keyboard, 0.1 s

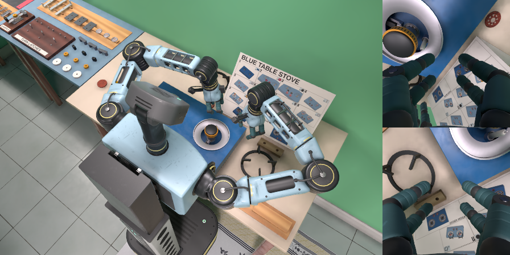R 194 968 591, -4 100 2, -40 -3 92, 43, tips 19 -30 131, 19 29 131, -19 29 131, -19 -29 131. L 74 965 698, 21 98 -2, 12 -1 99, 32, tips 19 24 131, 19 -23 131, -19 -24 131, -19 24 131. Base. Camera 1120, -3 85 53, 100 3 0

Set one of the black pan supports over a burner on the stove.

R> d21 r2 s4 L> d12 f1 s20 l1
